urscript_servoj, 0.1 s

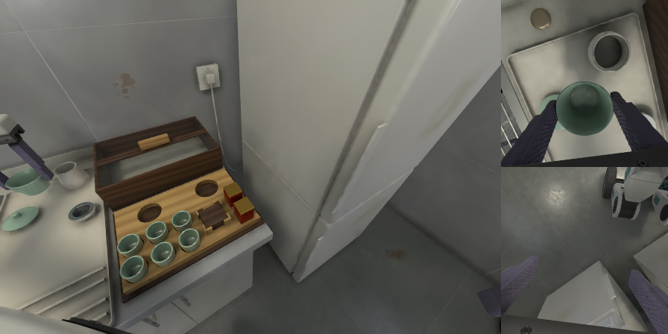R joints 6 109 19 135 121 -93 48, 270 -319 1000, 0 0 -100, 0 100 0, 128. L joints 68 91 -61 74 -92 96 18, 344 664 904, 1 1 -100, 58 -81 -1, 74. Torso joints 300. Base. Camera 150 20 1273, 70 17 -69, 23 -97 0
servoj([0.1023, 1.9106, 0.3275, 2.3606, 2.1131, -1.6160, 0.8433]) # right
rq_move(0) # right
servoj([1.1841, 1.5899, -1.0672, 1.2841, -1.6078, 1.6748, 0.3119]) # left
rq_move(108) # left
set_torso([0.300])
set_base([0.000, 0.000, 0.0000])

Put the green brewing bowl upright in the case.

servoj([0.1048, 1.9080, 0.3261, 2.3612, 2.1125, -1.6177, 0.8436]) # right
servoj([1.2002, 1.6103, -1.0298, 1.4610, -1.5867, 1.7395, 0.4563]) # left
rq_move(127) # left
